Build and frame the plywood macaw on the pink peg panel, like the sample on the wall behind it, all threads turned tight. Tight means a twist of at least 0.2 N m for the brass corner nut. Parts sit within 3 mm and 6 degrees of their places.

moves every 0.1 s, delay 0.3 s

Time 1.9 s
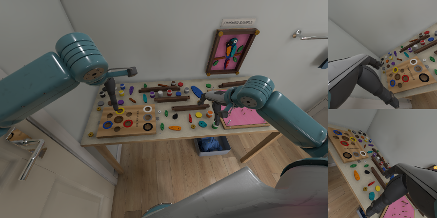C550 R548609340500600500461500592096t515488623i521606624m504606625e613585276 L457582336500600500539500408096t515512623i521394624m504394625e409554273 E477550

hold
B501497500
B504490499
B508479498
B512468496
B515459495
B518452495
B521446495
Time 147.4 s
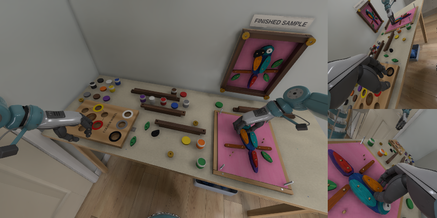C549 R590629333500600500400500509027t515524624i524567626m506565625e624554269 L430602311500600500423500436020t515471624i524436625m506435625e367540242 E500549

R501497500t500494501e501495501
R501491500
R499481501t501494501
R495470500
R484467502500502500500t500503500i500501500m500503500
R468474504500504500500t500506500
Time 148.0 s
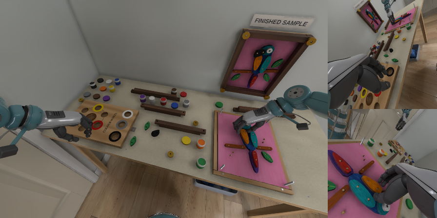C549 R590627332500600500400500509031t515521624i524568626m506566625e625552269 L430602310500600500423500436020t515471624i524436625m506435625e367540242 E500549

R456484505500504500500m500502500
R450492506500505500500e491495515
R449497506500505500500e488496518
R449499506500505500500e486498520
R449500506500505501500t500501500e483500522
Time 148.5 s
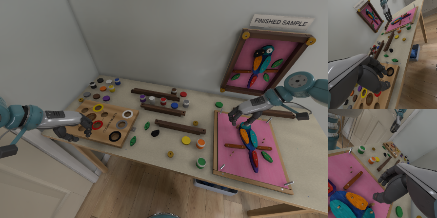C549 R578614334500600501401500513032t515523625i524569626m506569625e625547270 L430602311500600500423500436020t515471624i524436625m506435625e367540242 E500549

R449500506500505501500e481499522
R449500506500505500500e478498524
R449501506500505500500e475498525
R449501506500505500500
R449500506500506500500
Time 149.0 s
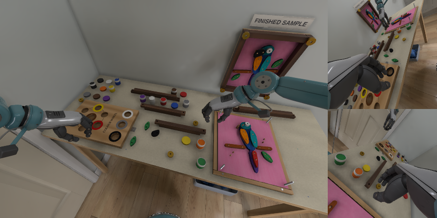C549 R551614337500600500402500522030t516524625i524569626m506569625e617546280 L430602311500600500423500436020t515471624i524436625m506435625e367540242 E500549

R449500506501506500500
R449500506501505501500e465495522
R449500506500505501500
R450500506500505500500
R449500506500505500500
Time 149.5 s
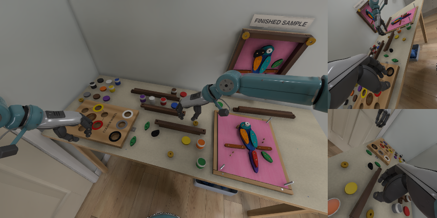C549 R524614340501600500405501531030t516524625i524569626m506569625e602545294 L430602311500600500423500436020t515471624i524436625m506435625e367540242 E500549

R449501507501505500500
R451506506501505500500e454502511
R454513505500505500500e454506507
R464519504500504501500e462511503
R478522503e476515500
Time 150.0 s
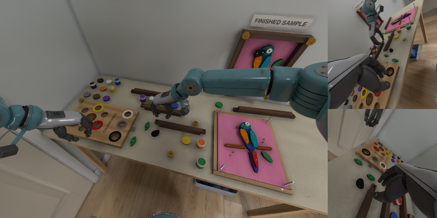C549 R497614344501600500408501540030t516524625i524569626m506569625e580545303 L430602311500600500423500436020t515471624i524436625m506435625e367540242 E500549

R491518502501501500500
hold
hold
R501500500
hold
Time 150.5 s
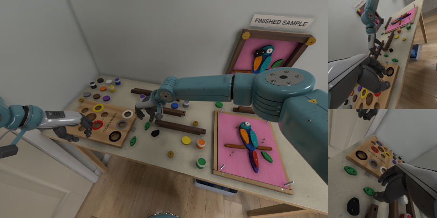C549 R481623345501600500411501545030t516524625i524569626m506569625e563550305 L430602310500600500423500436020t515471624i524436625m506435625e367540242 E500549

hold
R500509500500500501500t499499500i500501500m500501500
R499517500
R499522500
R500520500
R500517499
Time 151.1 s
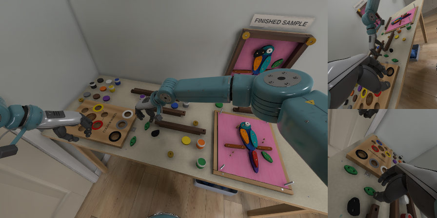C549 R481624346500600500411500545030t516524625i524569626m506569625e563551304 L430602311500600500423500436020t515471624i524436625m506435625e367540242 E500549

R500513500
R500508500
R500505500
R500503500
hold
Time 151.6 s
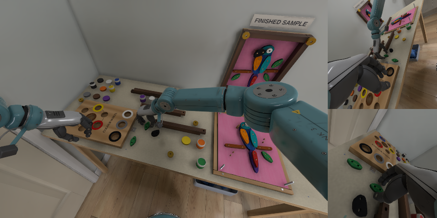C549 R481634345500600500411500545032t515524625i524570626m506570625e561557303 L430602311500600500423500436020t515471624i524436625m506435625e367540242 E500549

Rt500500499
hold
Rt500505500i500496500m500497500
Ri500494500m500495500
Rm500495500
Rt500506500i500494500m500495500
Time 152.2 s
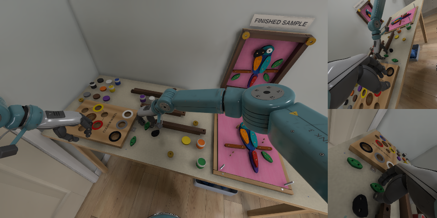C549 R481635346500600500411500545032t515523624i524570626m506570625e560558303 L430602311500600500423500436020t515471624i524436625m506435625e367540242 E500549

Rt500502500i500499500m500499500
Rt500506498i500497499m500498499
Rt500507498i499497499m500498499
R500501500
R500498500
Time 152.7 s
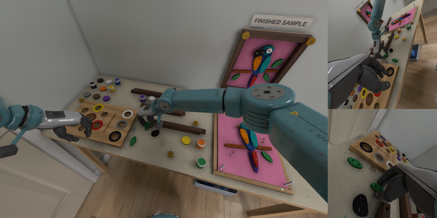C549 R481635346500600500411500545022t515526625i524563626m506564625e560558303 L430602311500600500423500436020t515471624i524436625m506435625e367540242 E500549

R500493500
R500487500t501504500
R500481500
R500478500e505483503
R500484500
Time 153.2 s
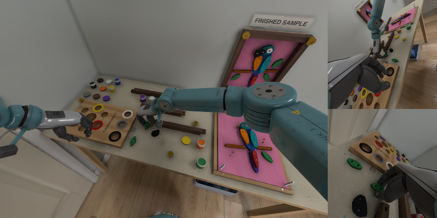C549 R481633345500600500411500545019t515529624i523562625m506563625e561557303 L430602310500600500423500436020t515471624i524436625m506435625e367540242 E500549

hold
hold
hold
R502487500
R507475499499501501500
R522470497500502501500
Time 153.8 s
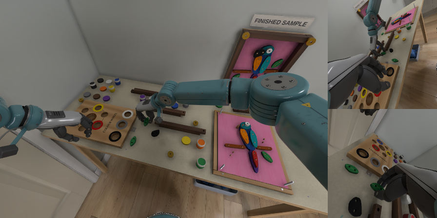C549 R481626345500600500411500545019t515529625i523562625m506563625e563552304 L430602311500600500423500436020t515471624i524436625m506435625e367540242 E500549

R537475494500503500500e540476498
R547484492499504500500e547480493
R551493491499505500500e548487489
R553498491499505500500e547492485
R553500490499505500500
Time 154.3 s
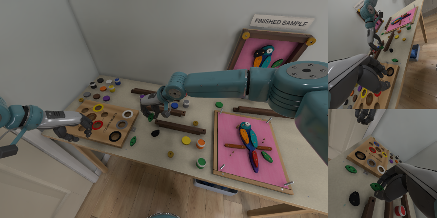C549 R490615344499600501412499547019t515529625i523562625m506563625e574544304 L430602311500600500423500436020t515471624i524436625m506435625e367540242 E500549

R552500491500505500500
R552501491500505500500
R552501491499505499500
R552501491499505499500e536495473
R552500491499504500500e535494470
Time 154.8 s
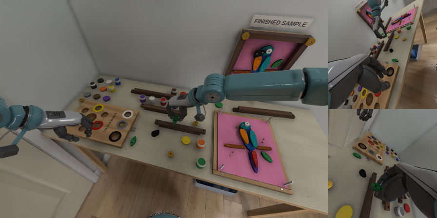C549 R517614340499600500417499555019t515529625i523562625m506563625e598540296 L430603311500600500423500436020t515471624i524436625m506435625e367540242 E500549

R552500491499504500500e532498468
R552500491500505500500e530498466
R552501491500505500500
R552501491499505500500
R552500491499505500500
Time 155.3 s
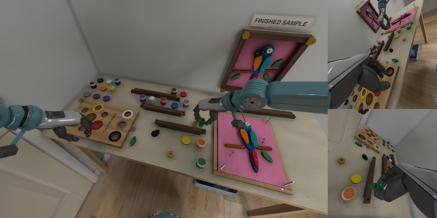C549 R545613335499600500422499562019t515529625i523562625m506563625e618538280 L430602311500600500423500436020t515471624i524436625m506435625e367540242 E500549

R553500491500505500500
R553501491500505499500
R552501491499505499500
R552501491499505500500
R552502491500505500500
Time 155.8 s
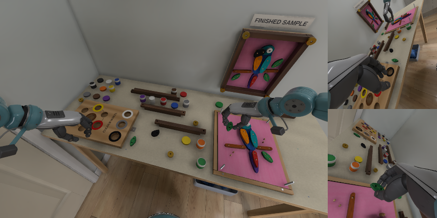C549 R573613330498600500428499569019t515529625i523562625m506563625e631539260 L430602310500600500423500436020t515471624i524436625m506435625e367540242 E500549

R551506492500505500500
R546516493500504500500
R538525494500503499500
R523528496500502499500
R510525498e498502509
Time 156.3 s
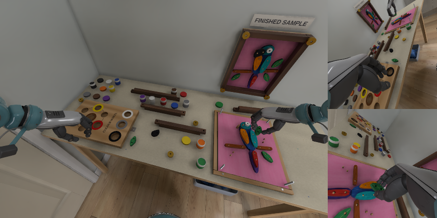C549 R600615325498600499435499576019t515529625i523562625m506563625e636541244 L430602310500600500423500436020t515471624i524436625m506435625e367540242 E500549

R502517499
R500508500
hold
hold
hold
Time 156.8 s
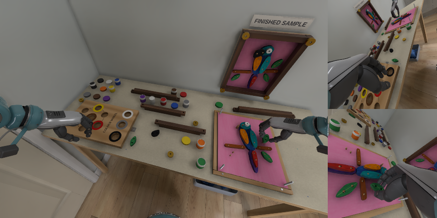C549 R611627323498600499437499578019t515529625i523562625m506563625e636543245 L430603311500600500423500436020t515471624i524436625m506435625e367540242 E500549

hold
R500500501500500499500
R500502501
R500505500
R500509500
R500510500
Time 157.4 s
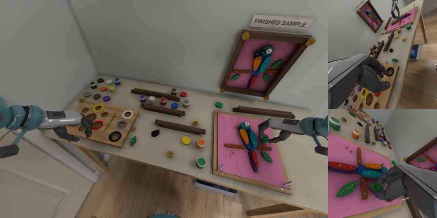C549 R611628323499600499437500578019t515529625i523562625m506563625e635543246 L430603311500600500423500436020t515471624i524436625m506435625e367540242 E500549

R500507500
hold
hold
hold
Rt500502500i500499500 L506502502501509500500t500499500
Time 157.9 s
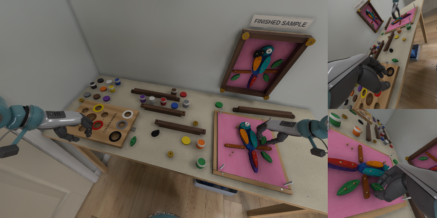C549 R611631323499600499437500578019t515529625i523562625m506563625e635544247 L430603311500600500423500436020t515471624i524436625m506435625e367540242 E500549

Rt499500500i500499500m500499500 L512504505501518501500t501496500i500501500m500501500
Rt500499500i500501500m500501500 L517505508502526501500t500499500i500499500m500500501
R500500500t500498500i500502500m500502500 L520506509502532501500t500497500i500501500m500502500
R500495500t500497500i500503500m500503500 L522507509502535501500t500501500i500502500e514498541
R500486500t500497500i500503500m500504500 L523507509502535501500t500497499i500501500e517498542
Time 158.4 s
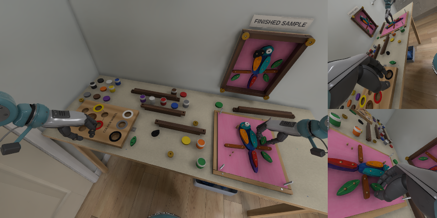C549 R611631324499600499437500578019t515528625i524563626m506563625e635544248 L433604312499600501413500450018t515469624i524436625m506436625e368540246 E500549

R499473500i500503500 L522506509503535500500t500501500i500501500e520501541
R495463498t500499500 L522506509503535499500e522504539
R483461493500497500500 L522506509503535499500
R469465488500495500500t500501500 L522507509502535500500
R459472486500494500500 L522507509502535499500
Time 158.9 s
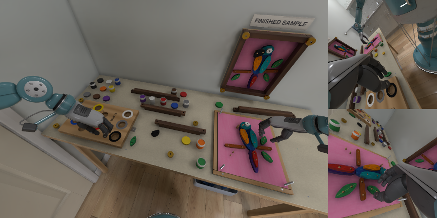C549 R611623323499600500437500578027t515525625i524567626m506567625e636543244 L445607317501600506401500511015t515467624i524437625m506437625e375539267 E500549

R455479484500493500500 L521507510502535499500
R453483482500493500500 L521507510502535499500e538505532
R453485482500493500500 L522508510502535499500e541504530
R457487485500493500500 L522514509502534498500e544508528
R464490488500494501500 L520520509501532499500
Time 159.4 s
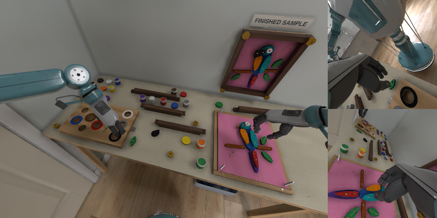C549 R592607316500600500430500571027t515526625i524567626m506568625e637541237 L457610322507600507427500568016t515468624i524438625m506437625e391543286 E500549

R479494493 L514524507501523500500
L508524504500513500500
R499500499 L503516501500505500500
hold
L500500500501500500500
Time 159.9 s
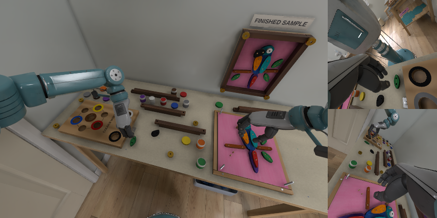C549 R575602310500600500424500565027t515526625i524567626m506568625e637540240 L466620326512599503471500596016t515468624i524438625m506437625e413549299 E500549

hold
L500502500
L500512500
L500522500500501500500
L500523500
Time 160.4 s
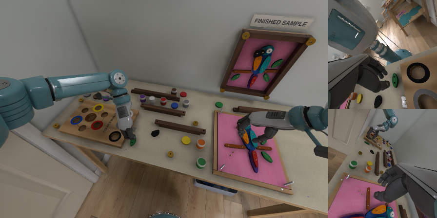C549 R575602310500600500424500565027t515526625i524567626m506568625e637540240 L467622326512599503474500597016t515468624i524438625m506437625e415551300 E500549

L500518500
L500512500
L500508499e502500501
L501503497e499497500
L502502494
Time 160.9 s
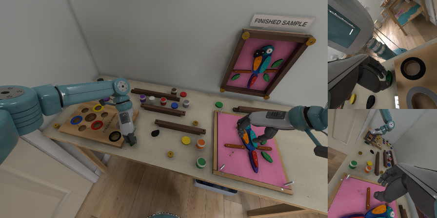C549 R575602310500600500424500565027t515526625i524567626m506568625e637540240 L467632326512599503475500597016t515468624i524438625m506437625e418556300 E500549

L504502488
L505501485
L504501487i500497501
L503500490
L502497494
